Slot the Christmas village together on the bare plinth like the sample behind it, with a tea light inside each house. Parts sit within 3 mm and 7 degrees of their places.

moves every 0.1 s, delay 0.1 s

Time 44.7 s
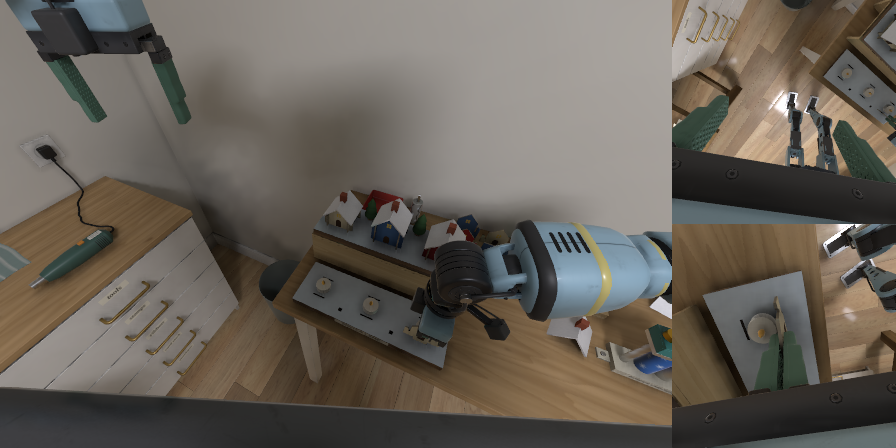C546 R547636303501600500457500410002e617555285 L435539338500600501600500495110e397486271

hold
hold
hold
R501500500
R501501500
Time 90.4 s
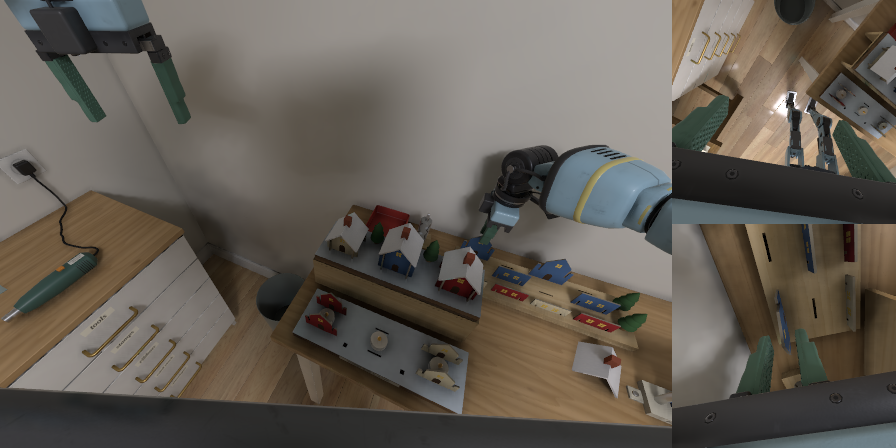C546 R597630361500600499457499410024e612554289 L435539338500600501600500495110e397486271

R500509500
hold
hold
R500500500500500500476
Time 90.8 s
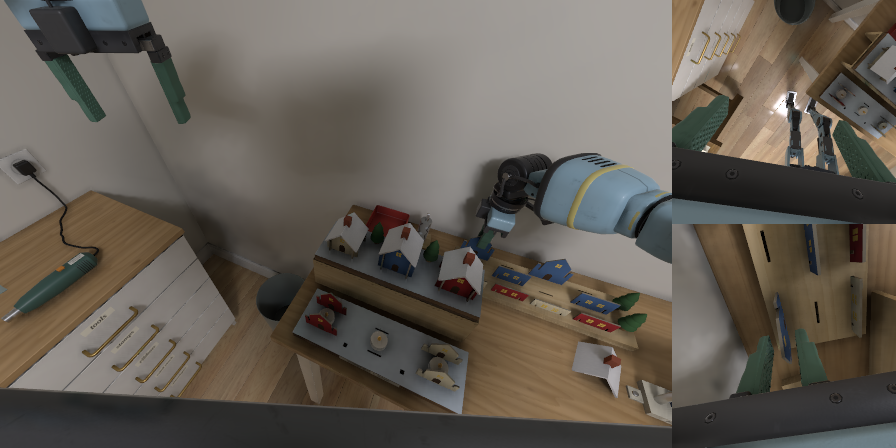C546 R597633361500600499457499410024e611556289 L435539338500600501600500495110e397486271

hold
hold
hold
hold
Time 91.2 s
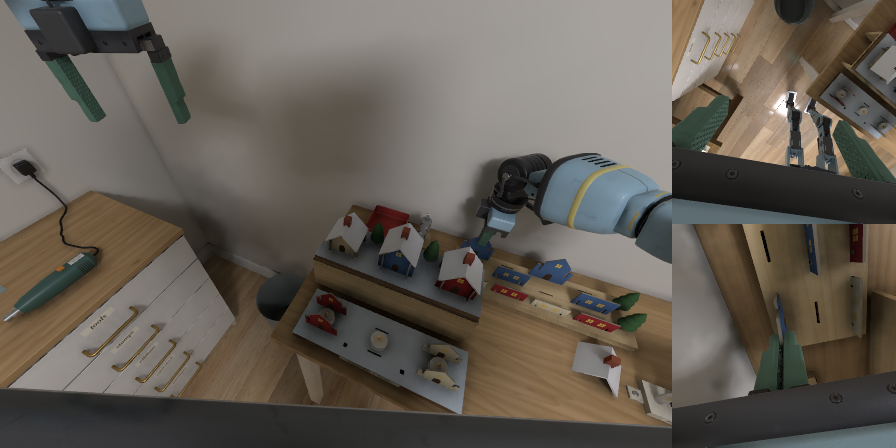C546 R597633361500600499457499410002e611556289 L435539338500600501600500495110e397486271

hold
R500491500
R500480500
R500467500
R499457499
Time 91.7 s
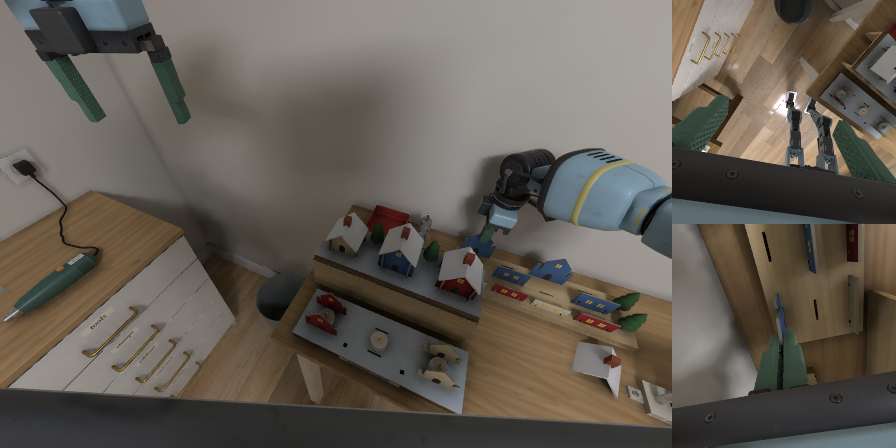C546 R597629361500600499457499410002e612554289 L435539338500600501600500495110e397486271

R497451497
R495450496
R492449495
R490449493e504474496
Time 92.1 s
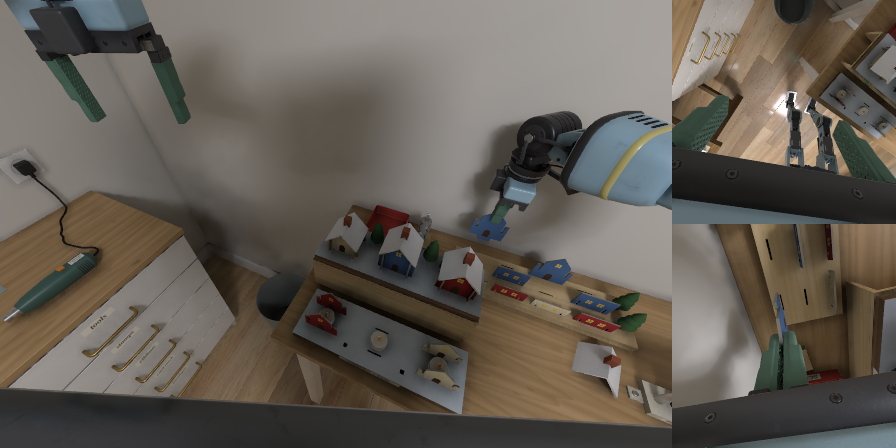C546 R595609360500600500457500409002e615545287 L435539338500600501600500495110e397486271

R487451489e504474495
R483454486
R477458483
R472463479
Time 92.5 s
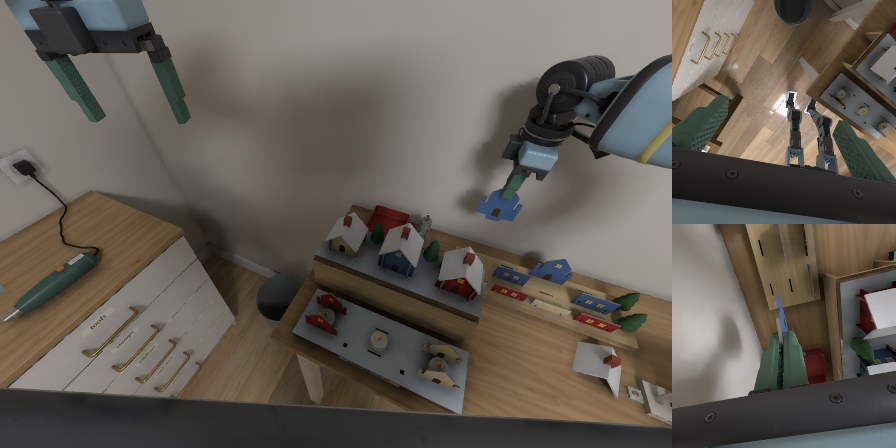C546 R590587356500600500457500410002e617534284 L435539338500600501600500495110e397486271

R466471475
R462479473
R460488470
R459494469
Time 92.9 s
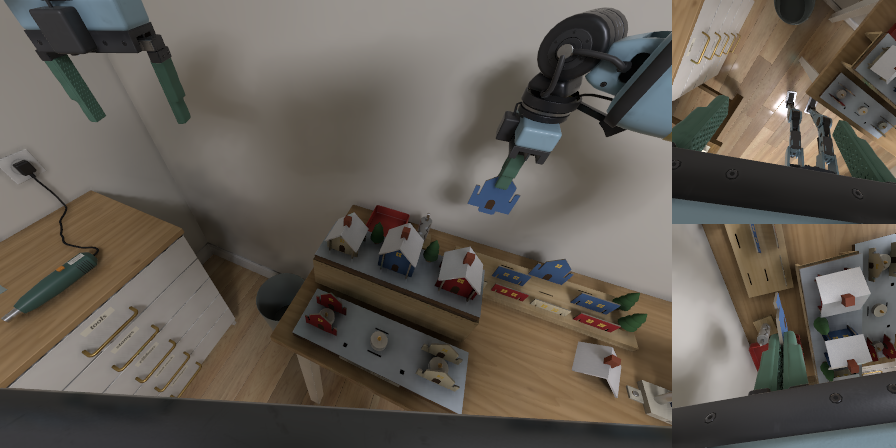C546 R575574345500600500457500410002e618528283 L435539338500600501600500495110e397486271

R458499469e495493502
R458501469
R458504469
R459509470
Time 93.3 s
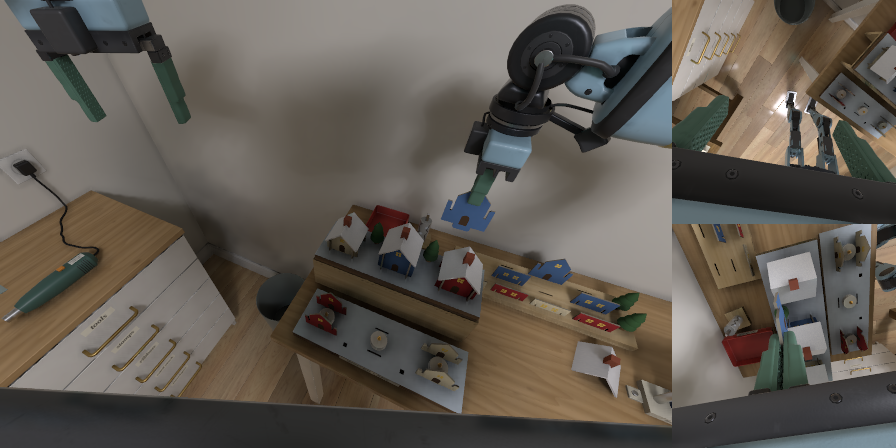C546 R557573332500600500457500410002e616525284 L435539338500600501600500495110e397486271

R461516471
R464524473
R469534477e486509512
R474540481500500501500e487513512
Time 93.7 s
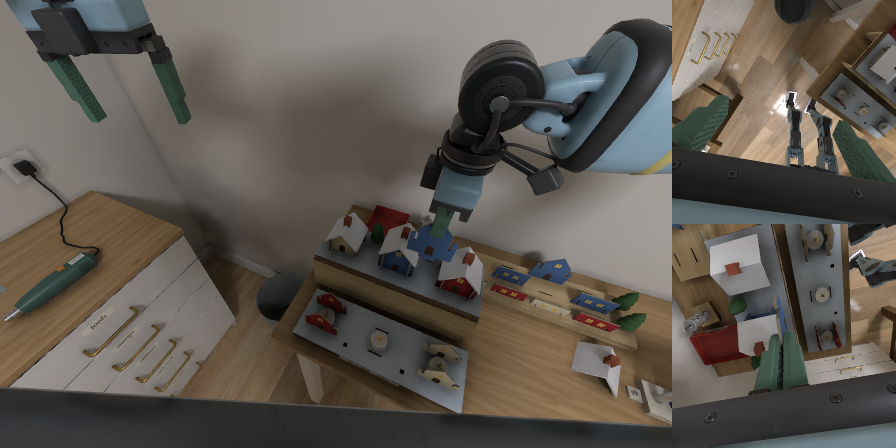C546 R540580319501600500457500410002e610526289 L435539338500600501600500495110e397486271

R480544485e489518511
R484548488
R489548492
R492551494
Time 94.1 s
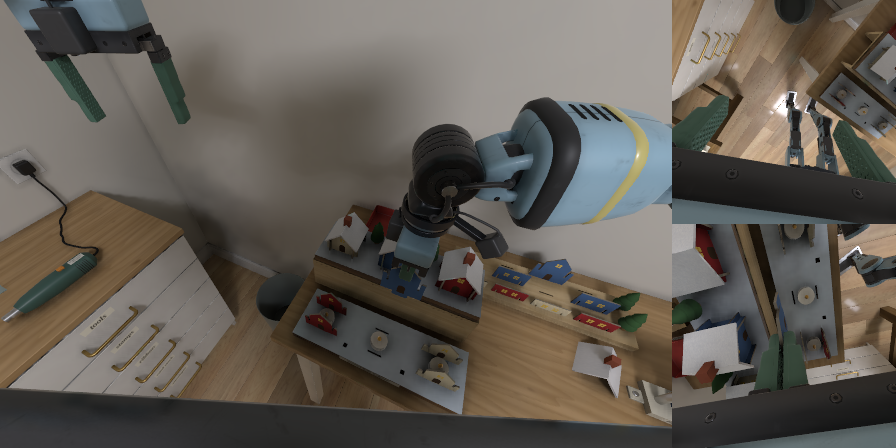C546 R531599312500600500457500410002e605533293 L435539338500600501600500495110e397486271

R495549496
R497545498
R498536499e495518502
R499524500e496510501
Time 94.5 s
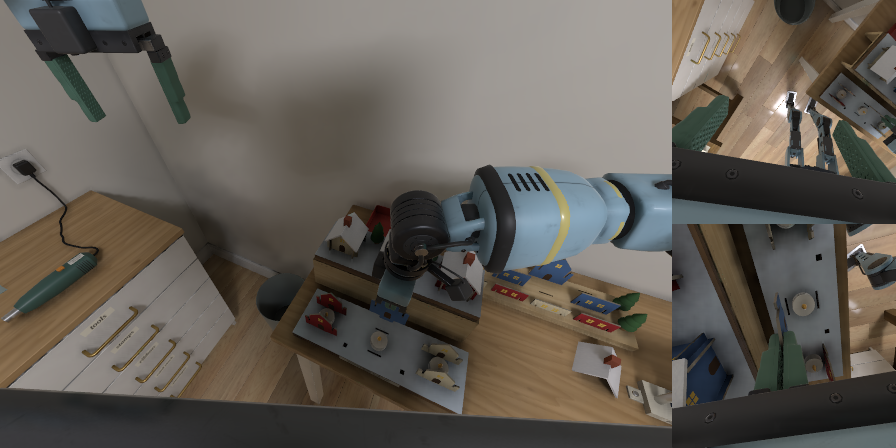C546 R529620310500600500457500410002e601546296 L435539338500600501600500495110e397486271

R500512500
hold
hold
hold
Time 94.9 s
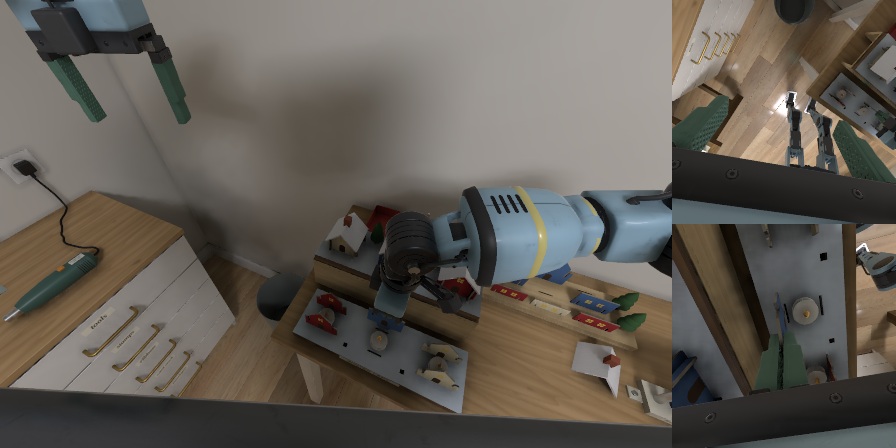C546 R528627310500600500457500410002e600549296 L435539338500600501600500495110e397486271

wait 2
R499501500
R498503499
R498505498
R499505499
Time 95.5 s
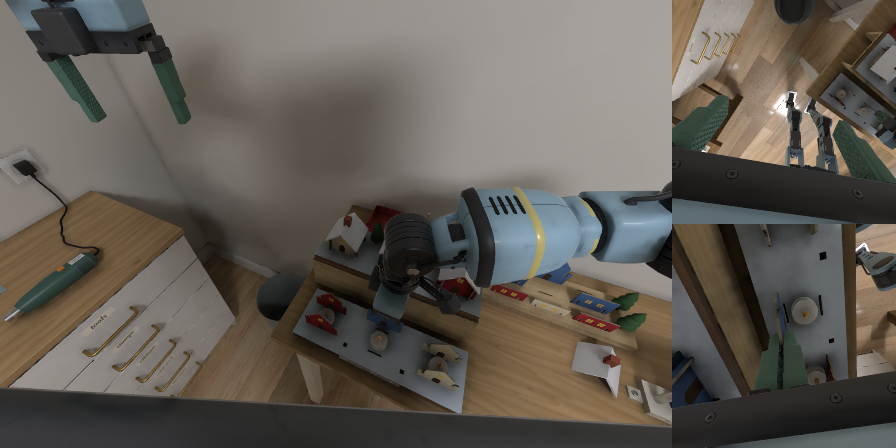C546 R528628310500600500457500410002e600549297 L435539338500600501600500495110e397486271

R500505500
R500505500
R500505500
R500506500
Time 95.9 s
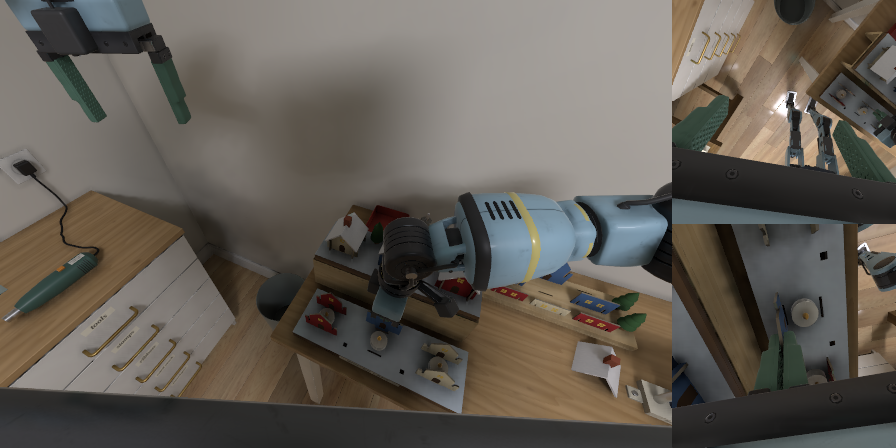C546 R528630310500600500457500410002e599551297 L435539338500600501600500495110e397486271

R500500500
hold
hold
hold
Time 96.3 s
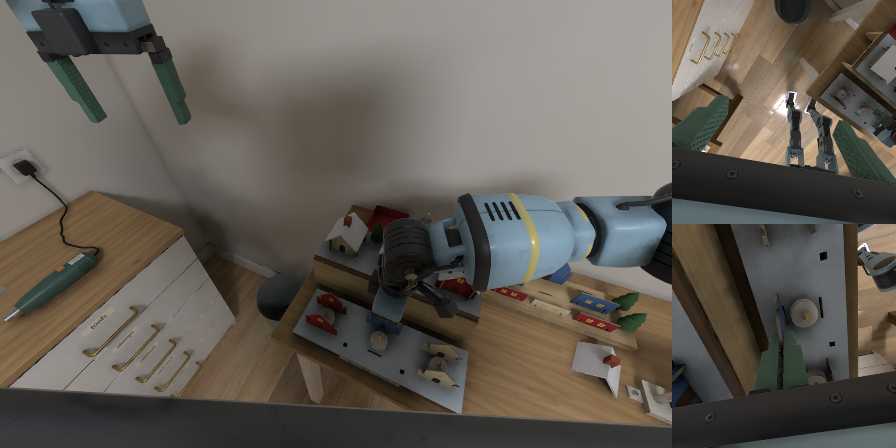C546 R528630310500600500457500410002e599551297 L435539338500600501600500495110e397486271

hold
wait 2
R500501499
hold
R500501498
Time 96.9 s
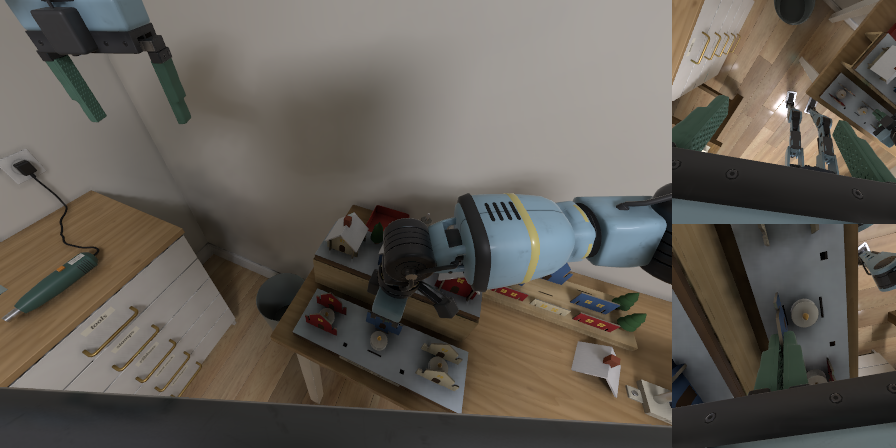C546 R528630310500600500457500410002e599551297 L435539338500600501600500495110e397486271

R501501497
hold
R501501498
R500501499
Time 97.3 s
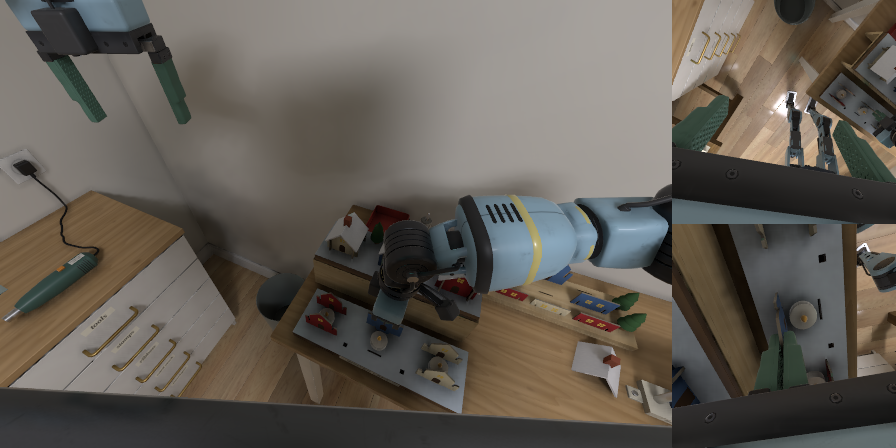C546 R528630309500600500457500410002e600551296 L435539338500600501600500495110e397486271

R500501499
R499502500
R499503501
R499503502
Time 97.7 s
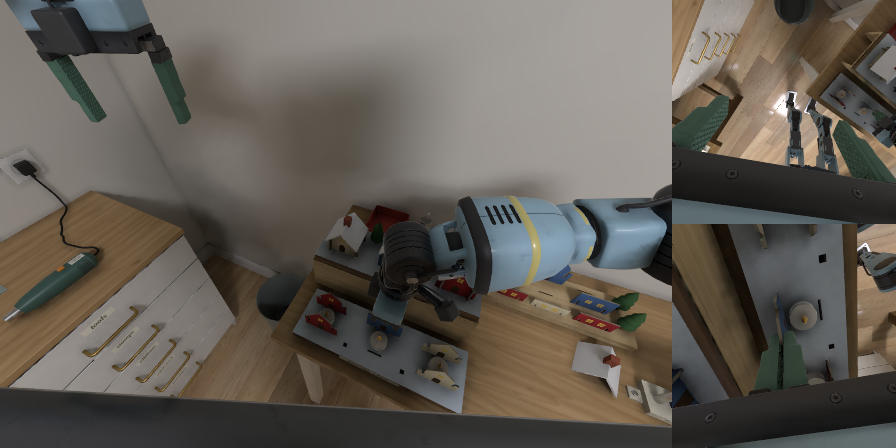C546 R528631309500600500457500410002e599551296 L435539338500600501600500495110e397486271

R500503501
R500503501
R500503500
R500503500
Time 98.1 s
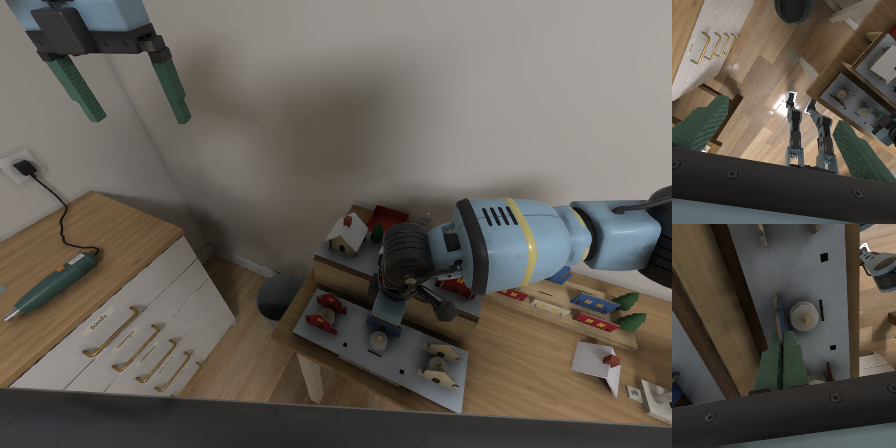C546 R528632309500600500457500410002e599552297 L435539338500600501600500495110e397486271

hold
hold
R500501500500500500518
hold
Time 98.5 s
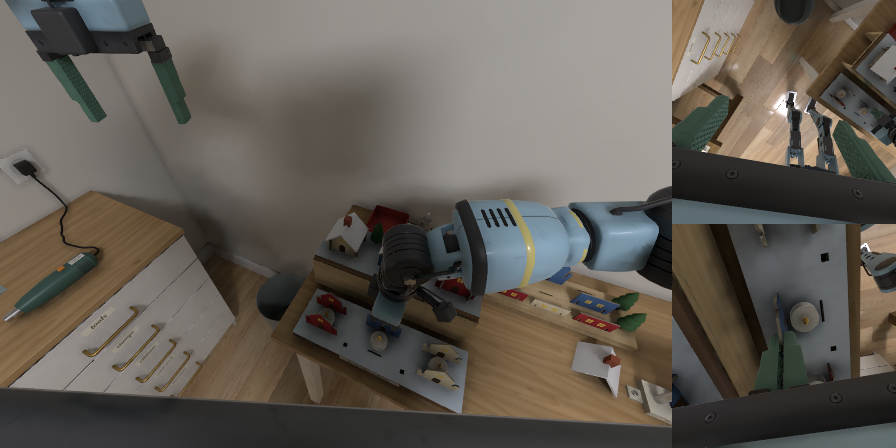C546 R528633309500600500457500410002e599553297 L435539338500600501600500495110e397486271

hold
hold
R500498500
R500490500
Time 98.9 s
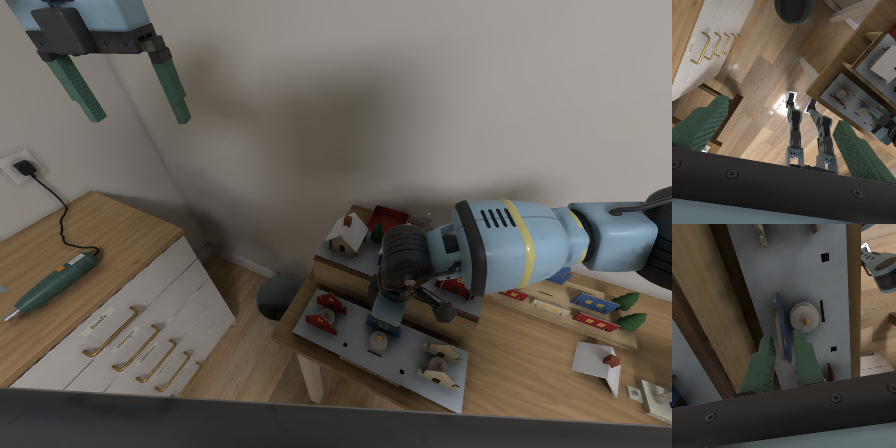C546 R528633309500600500457500410020e599553297 L435539338500600501600500495110e397486271

R501480500
R503468500
R507459498500500500504
R519459493
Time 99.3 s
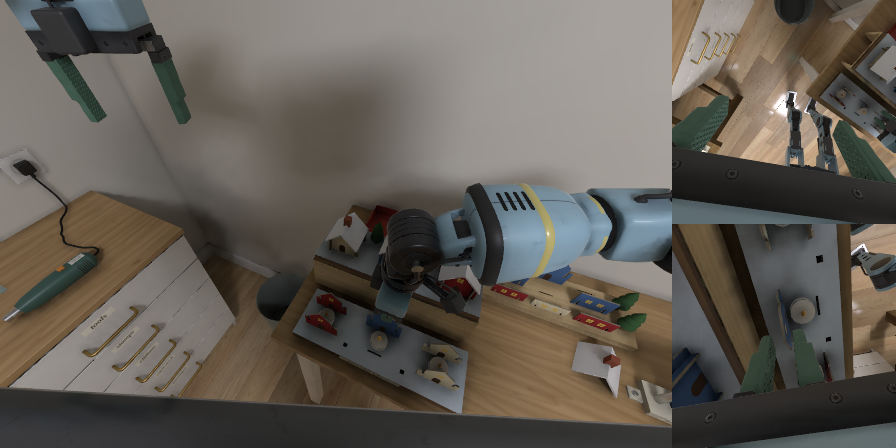C546 R529622309500600500457500410020e601548296 L435539338500600501600500495110e397486271

R531465488e531477481
R541477484e538483474
R546487482e542491467
R550495483
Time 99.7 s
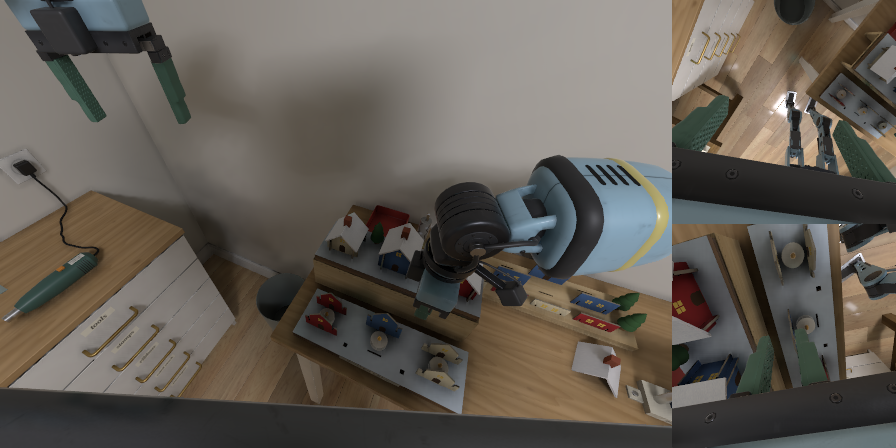C546 R543609303500600500457500410024e614539288 L435539338500600501600500495110e397486271

R551498488500500499500
R552500495
R552500503
R551500512
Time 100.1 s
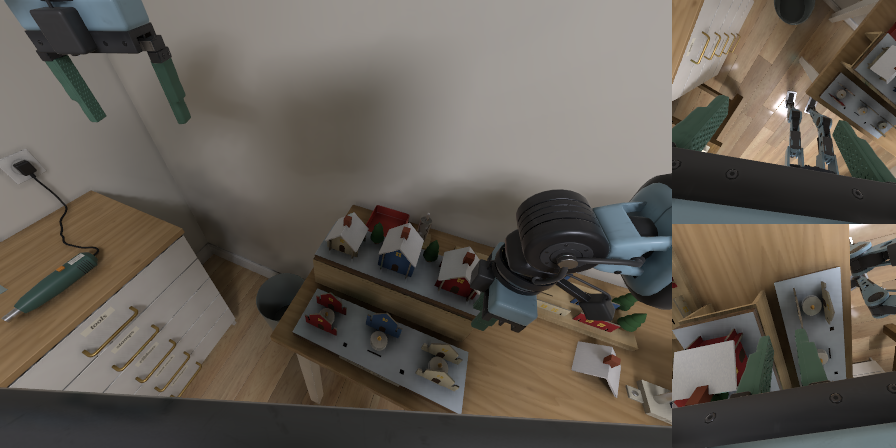C546 R565608299500600500457500410024e632539270 L435539338500600501600500495110e396486271

R550500518e517500468
R548500523e511498477
R547500526500500499500
R545501528
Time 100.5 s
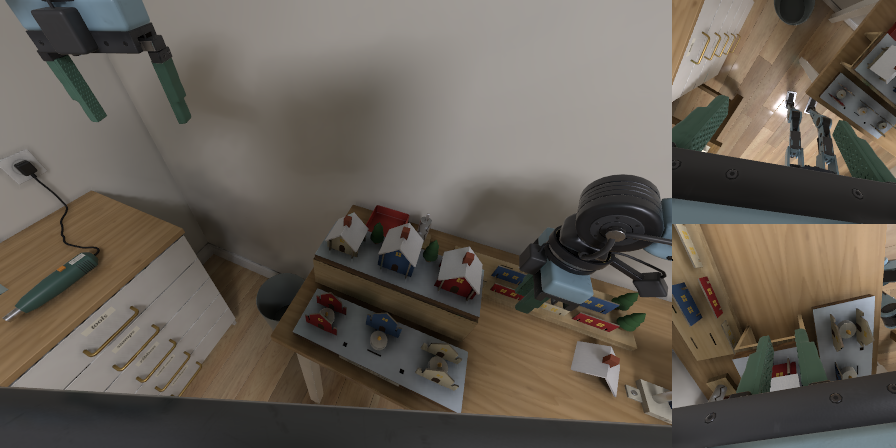C546 R587608308500600500457499410024e640540256 L435539338500600501600500495110e397486271

R544499530
R543500531
R542500531
R542501532
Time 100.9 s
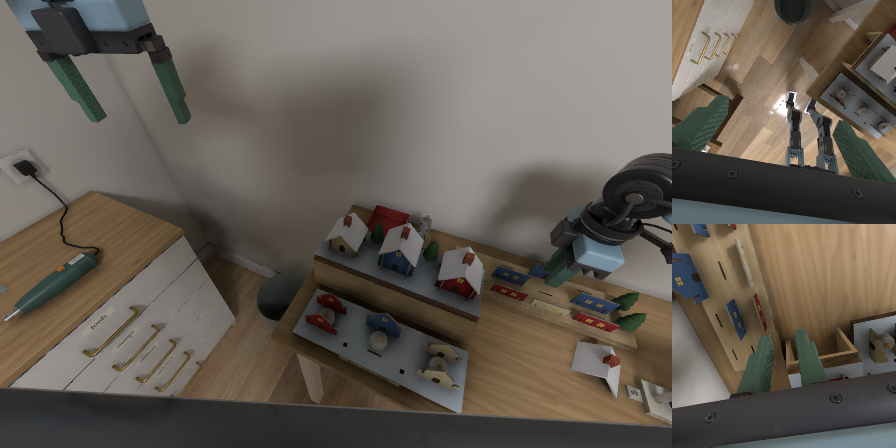C546 R606608321500600499457499410024e641541253 L435539338500600501600500495110e397486271

R542502532
R542505531e492499517
R541510530
R537516528
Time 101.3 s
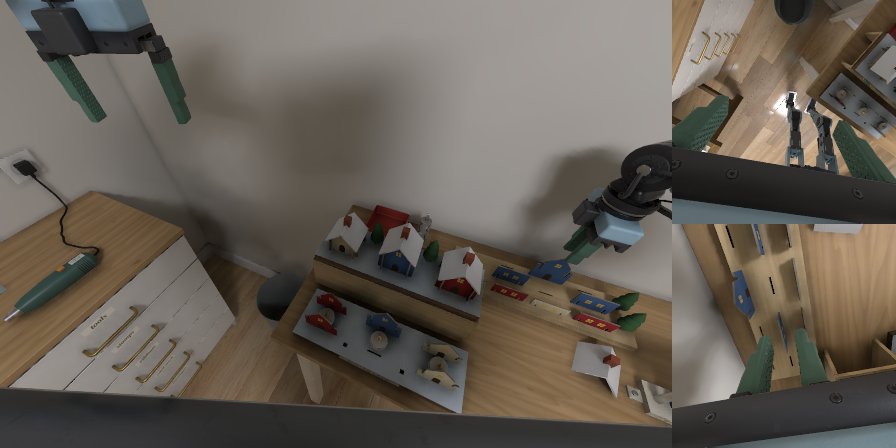C546 R624610334500600499457499410024e638541259 L435539338500600501600500495110e397486271

R532522524
R521524516
R509521508
R502512503
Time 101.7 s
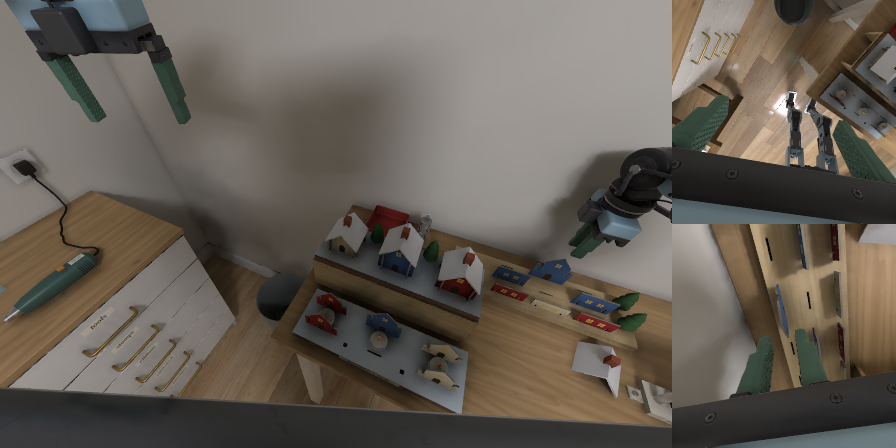C546 R636619342500600499457499410024e633545268 L435539338500600501600500495110e397486271

hold
hold
hold
R500508500
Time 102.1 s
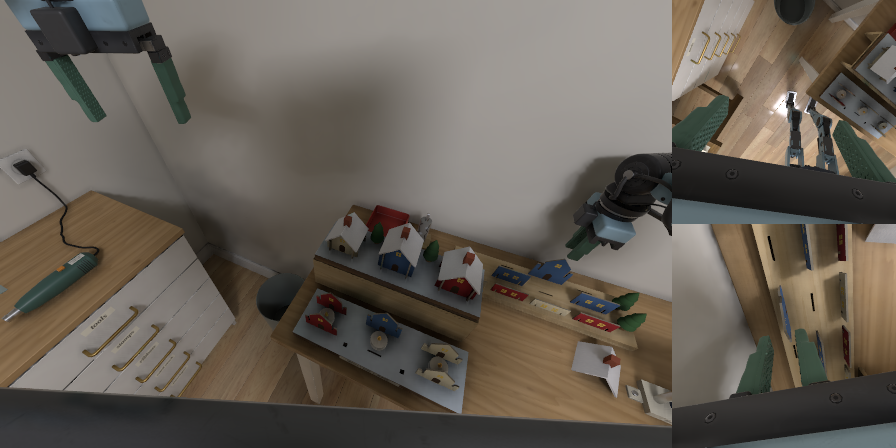C546 R636621343500600500457500410024e633546269 L435539338500600501600500495110e397486271

R499516499
R499521499
R500522499
R500520500
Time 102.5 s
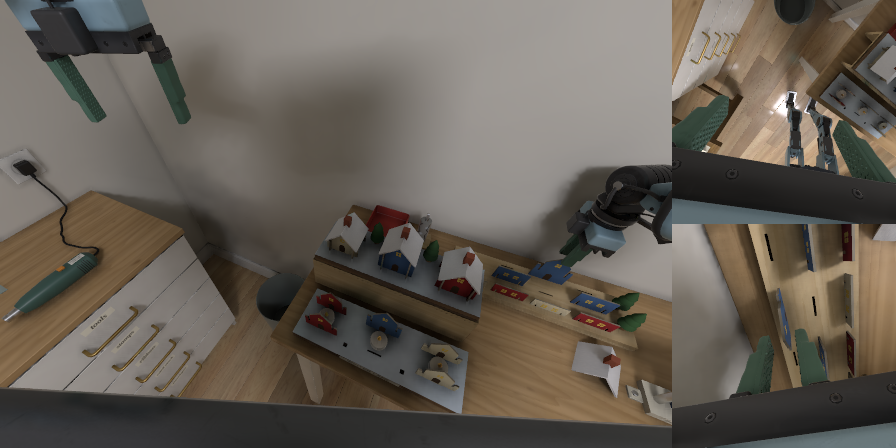C546 R636628343500600500457500410024e632549269 L435539338500600501600500495110e397486271

R500516500
R499510500
hold
hold
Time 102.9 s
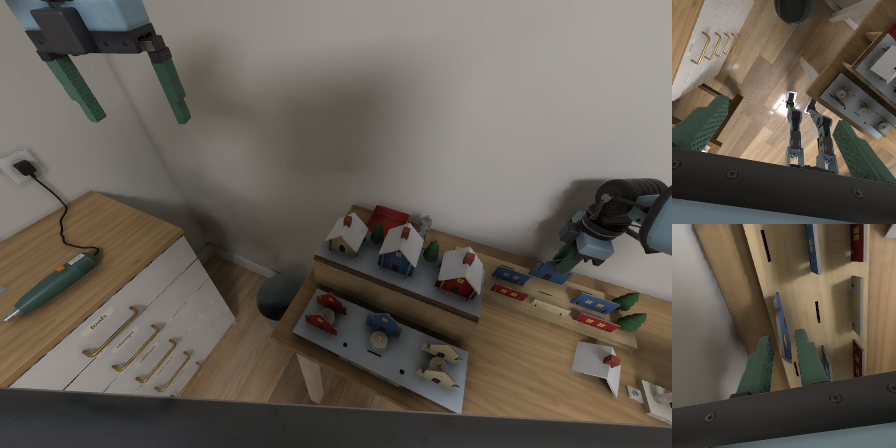C546 R636634342500600500457500410024e631552271 L435539338500600501600500495110e397486271

R500500500500500500476
hold
hold
hold
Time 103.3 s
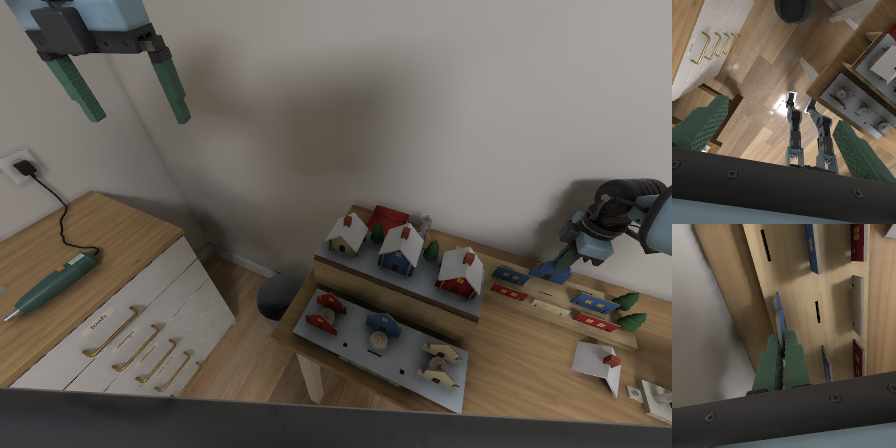C546 R636634342500600500457500410003e631552271 L435539338500600501600500495110e397486271

hold
hold
R500490500
R500478499
R496465495
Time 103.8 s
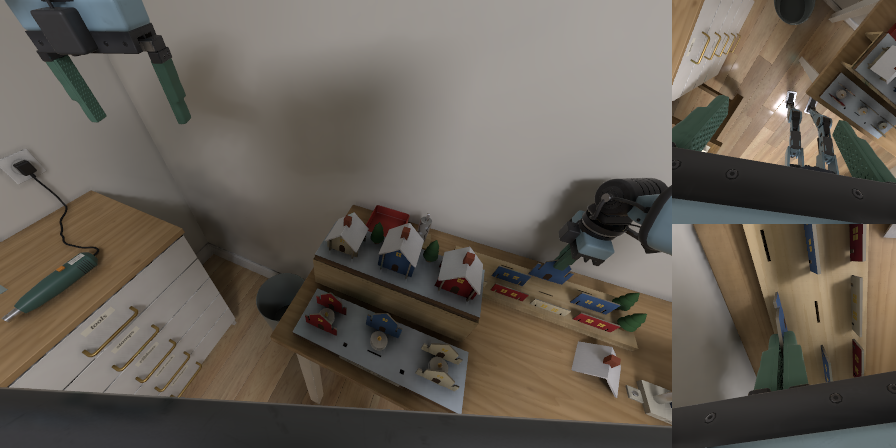C546 R636632342500600500457500410002e631551270 L435539338500600501600500495110e397486271

R492458488e512478483
R484460477
R477468467
R473478460
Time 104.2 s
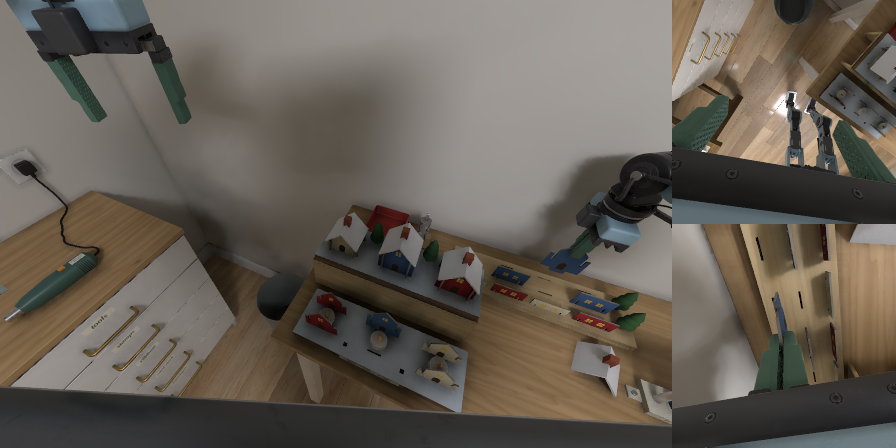C546 R632616337500600500457500410002e636544263 L435539339500600501600500495110e397486271

R470485458
R469492456
R468496455
R467499455
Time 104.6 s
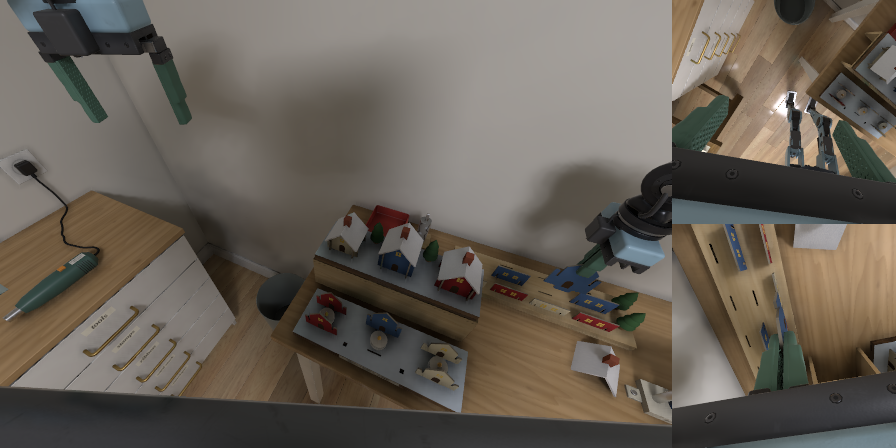C546 R619609320501600500457500410002e643542248 L435540339500600501600500495110e397486271

R465501457
R462501460
R459500465
R454501470
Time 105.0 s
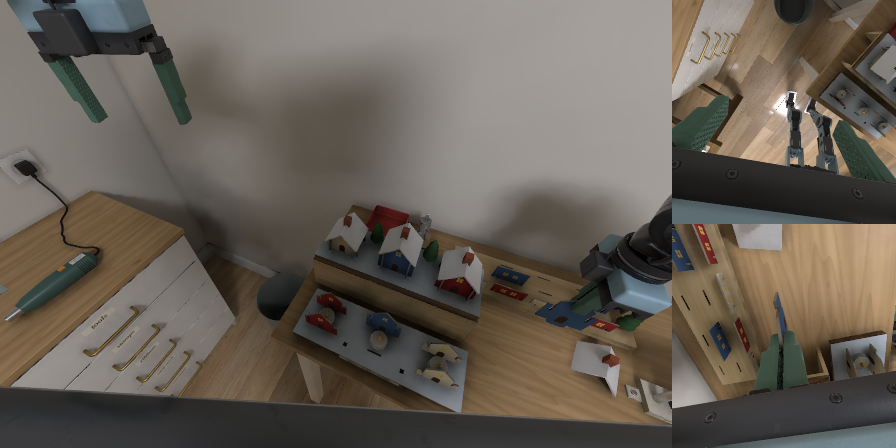C546 R604608301501600500457500410002e646543238 L435539339500600501600500495110e397486271

R450501475e496496519
R448501482e492494532
R446500488e487493544
R445500495e479494554
